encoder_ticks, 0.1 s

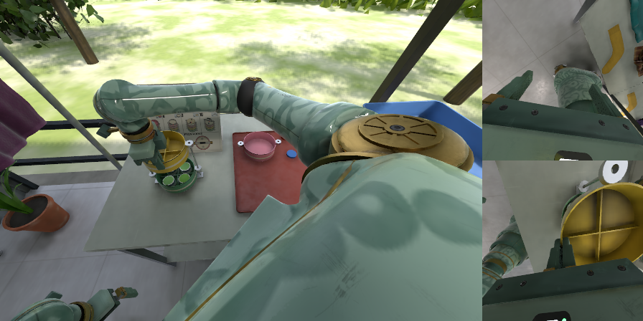R joints 80 29 -74 96 119 -122 53, 487 -123 993, 1 0 -100, 80 -60 0, 3. L joints 2 5 -8 112 56 -136 61, 343 218 769, 0 0 -100, 0 -100 0, 110. Torso joints 355. Base. Head -50 52. Camera 109 -58 1385, 40 -47 -78, -76 -65 0
2958,2378,1204,3143,3398,656,2656,3,2066,2106,1953,3323,2681,501,2744,110,355,0,0,2048,1483,2634

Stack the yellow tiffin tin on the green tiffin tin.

2949,2377,1204,3143,3384,659,2653,0,2066,2106,1953,3323,2681,501,2744,110,355,0,0,2048,1483,2634
